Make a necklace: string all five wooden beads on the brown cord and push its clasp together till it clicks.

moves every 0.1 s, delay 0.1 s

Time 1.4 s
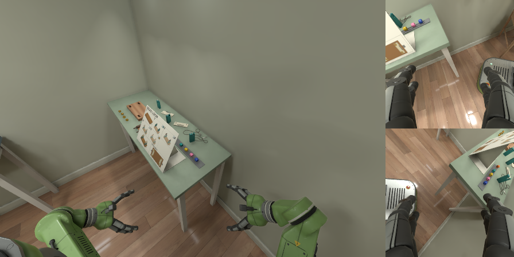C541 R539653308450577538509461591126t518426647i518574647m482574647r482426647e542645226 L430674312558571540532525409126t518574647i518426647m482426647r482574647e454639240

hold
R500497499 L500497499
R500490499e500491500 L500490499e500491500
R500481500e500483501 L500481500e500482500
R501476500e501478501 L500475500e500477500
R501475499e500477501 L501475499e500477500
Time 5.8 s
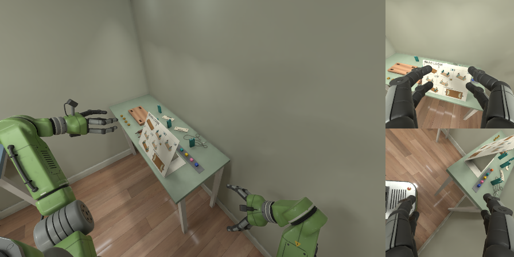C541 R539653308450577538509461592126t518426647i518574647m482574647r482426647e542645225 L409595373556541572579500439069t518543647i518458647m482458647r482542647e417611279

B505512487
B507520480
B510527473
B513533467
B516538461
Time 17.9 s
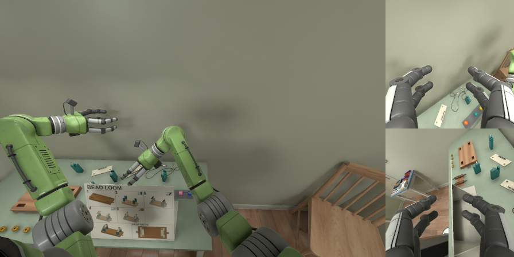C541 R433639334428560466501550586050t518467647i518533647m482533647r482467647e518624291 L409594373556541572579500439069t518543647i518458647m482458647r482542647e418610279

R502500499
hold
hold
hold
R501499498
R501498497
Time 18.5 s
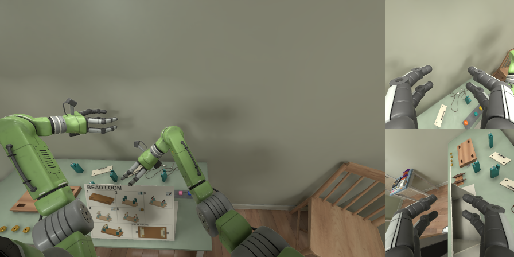C541 R434640334428561466502550587050t518467647i518533647m482533647r482467647e517624291 L409594373556541572579500439069t518543647i518458647m482458647r482542647e418610279

R502498497
hold
hold
R501499499
R501500498t500503500i500497500m500497500r500503500
R500506495t500506500i500495500m500495500r500505500
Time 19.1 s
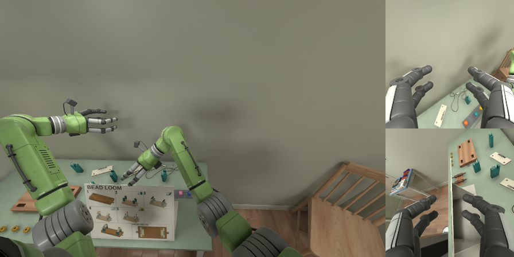C541 R434639333428561466502550587050t518467647i518533647m482533647r482467647e517624291 L409594373556541572579500439069t518543647i518458647m482458647r482542647e418610279

R500513492i500495500m500495500r500505500
R500519489500499500500t500501499i500498499m500498499r500502499
R500521487t500505498i500492498m500492498r500508498
R499522487t500502500i500497500m500497500r500503500
R499522488t500504499i500495499m500495499r500505499
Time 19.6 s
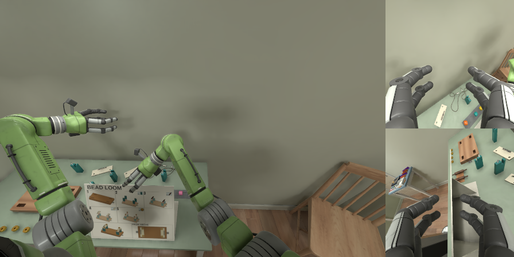C541 R433648329429561466501550587036t518474646i518526646m482526646r482474646e518628288 L409594373556541572579500439069t518543647i518458647m482458647r482542647e418610279

R500518490t500506499i500492498m500492498r500508498
R500513492t500499500i500501500m500501500r500499500
R500506495t500498501i500503501m500503501r500497501
R501502497
hold
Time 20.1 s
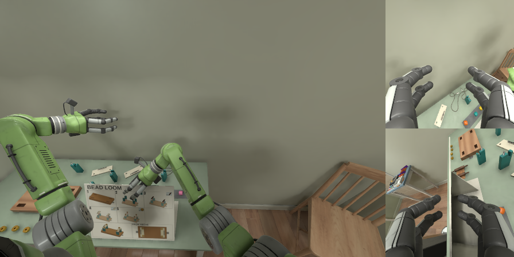C541 R432656325429561466501550587033t518475646i518524646m482524646r482476646e520632284 L409594373556541572579500439069t518543647i518458647m482458647r482542647e418610279

Rt500502500i500498500m500498500r500502500
Rt500504500i500496500m500496500r500504500
Rt500504500
Rt500504500i500496500m500496500r500504500
Rt500504500i500496500m500496500r500504500
Rt500504500i500496500m500496500r500504500
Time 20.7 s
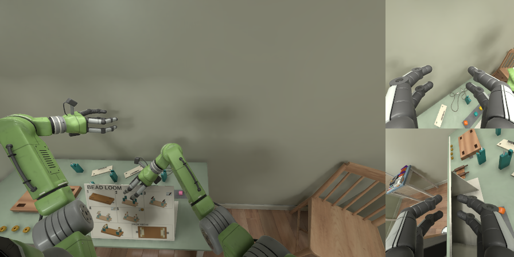C541 R432656325429561466501550587027t518479646i518522646m482522646r482478646e520632283 L409594373556541572579500439069t518543647i518458647m482458647r482542647e418610279

Rt500504500i500496500m500496500r500504500
Rt500504500i500496500m500496500r500504500
Rt500504500i500496500m500496500r500504500
Rt500504500i500496500m500496500r500504500
Rt500504500i500496500m500496500r500504500
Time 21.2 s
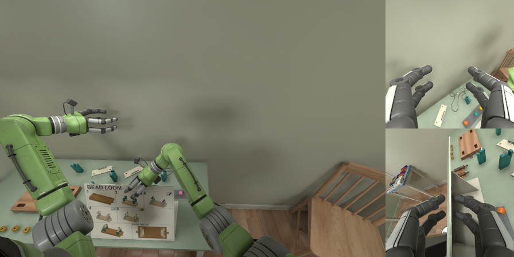C541 R432656325429561466501550587015t518485646i518516646m482516646r482484646e520632283 L409594373556541572579500439069t518543647i518458647m482458647r482542647e418610279

Rt500504500i500496500m500496500r500504500
Rt500504500i500496500m500496500r500504500
Rt500504500i500496500m500496500r500504500
Rt500504500i500496500m500496500r500504500
Rt500504500i500496500m500496500r500504500
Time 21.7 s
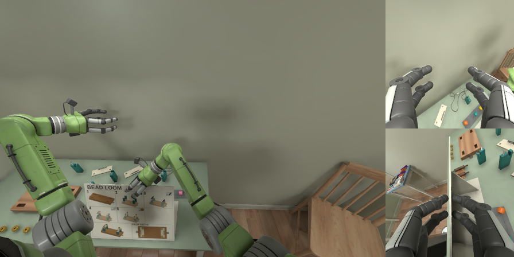C541 R432656325429561466501550587004t518491646i518511646m482511646r482489646e520632283 L409594373556541572579500439069t518543647i518458647m482458647r482542647e418610279

Rt500504500i500500501m500495500r500504500
Rt500501500i500499500m500499500r500502500
Rt500504498i500493497m500494497r500505498
R501499499t500507496i500487494m500488494r500510495
Rt500510495i500484492m500484492r500514493
Rm500486493
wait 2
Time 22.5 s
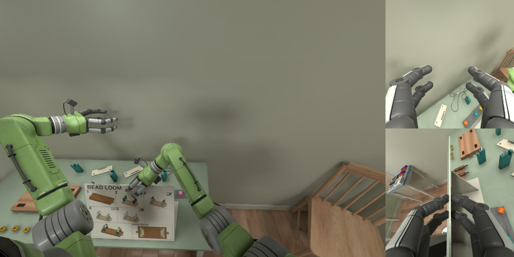C541 R432656325429561466501550587000t518494646i518508646m482508646r482494646e520632283 L409594373556541572579500439069t518543647i518458647m482458647r482542647e418610279

R502498499r500512494
hold
R501498499
hold
hold
R501496492503500499500
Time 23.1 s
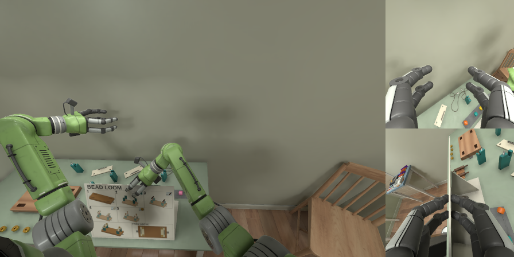C541 R432656325429561466501550587000t518494646i518508646m482508646r482494646e520632283 L409594373556541572579500439069t518543647i518458647m482458647r482542647e418610279

R501492484506500499500
R501490478510500500500
R501488475511500500500
R500487473512500500500
R500488474512500500500
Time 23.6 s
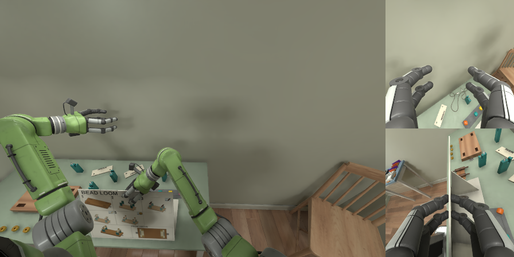C541 R432651316429566476502536593000t518494646i518508646m482508646r482494646e521636276 L409594373556540572579500439069t518543647i518458647m482458647r482542647e418610279

R501487475511500500500
R501485476509500500500
R500479479505499500500
R500473483502499500500
R501469485
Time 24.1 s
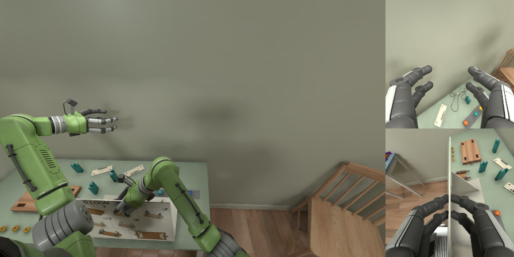C541 R432643305429569486502521598000t518494646i518508646m482507646r482494646e523640266 L409594373556541572579500439069t518543647i518458647m482458647r482542647e418610279

R501470486
R501476488
R501482491
R501490495t500510495i500487494
hold
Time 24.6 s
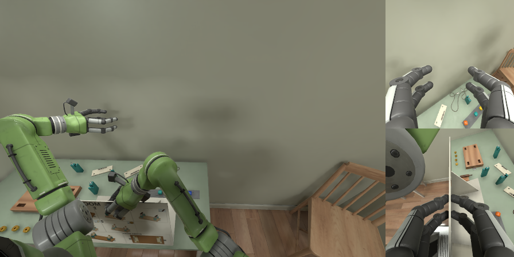C541 R432631299429570486502521598000t518494646i518508646m482507646r482494646e520637267 L409594373556541572579500439069t518543647i518458647m482458647r482542647e418610279

R501499499
hold
hold
hold
hold
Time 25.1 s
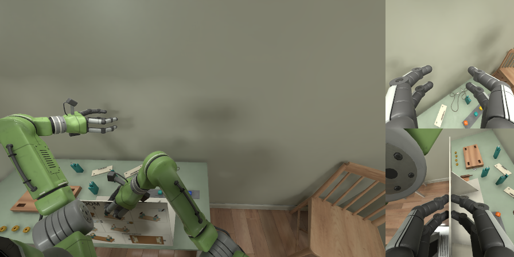C541 R432631299430570486502521598000t518494646i518508646m482507646r482494646e520636267 L409594373556541572579500439069t518543647i518458647m482458647r482542647e418610279

R501500498
hold
hold
hold
B500501500
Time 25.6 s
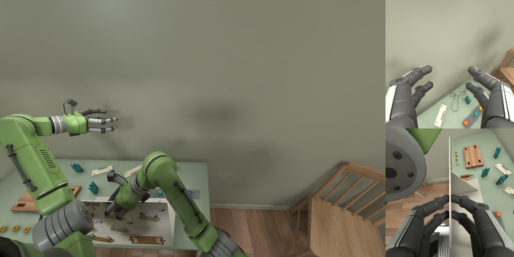C541 R432631299430570486502521598000t518494646i518508646m482507646r482494646e520636267 L409594373556541572579500439069t518543647i518458647m482458647r482542647e418610279

B500505500
B500510500
B501516500
B501522500
B501527501
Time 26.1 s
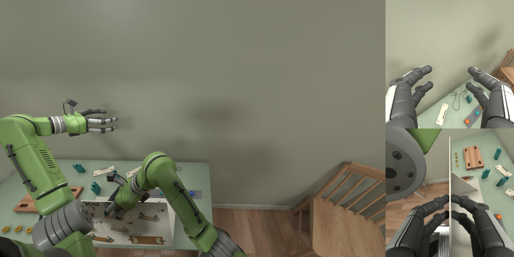C541 R431631299429569486502521598000t518494646i518508646m482507646r482494646e519636267 L408594373556541572579500439069t518543647i518458647m482458647r482542647e417610279

B501532501
B502536501
B502540500
B502544500
B502548501
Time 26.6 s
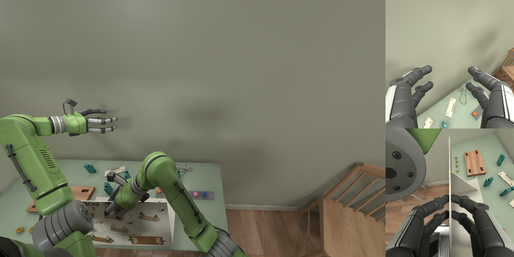C541 R431631299429570486502521598000t518494646i518508646m482507646r482494646e522636267 L408594373556541572579500439069t518543647i518458647m482458647r482542647e419610279

B502552501
B502554501
B502556501
B502558501
B502559501
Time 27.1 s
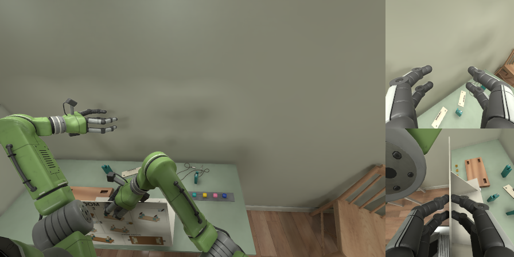C541 R432631299430570486502521598000t518494646i518508646m482507646r482494646e523636267 L409594373556541572579500439069t518543647i518458647m482458647r482542647e421610279

B502560501
B503560501
B503560500
B502559501
B502558501
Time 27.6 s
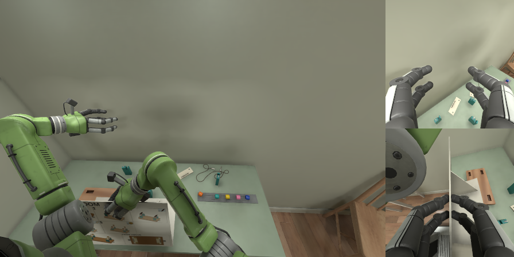C541 R432631299430570486502521598000t518494646i518508646m482507646r482494646e523636267 L409594373556541572579500439069t518543647i518458647m482458647r482542647e421610279

R502498498 B502556501
B502554500
B502551501
B502547501
B502544501
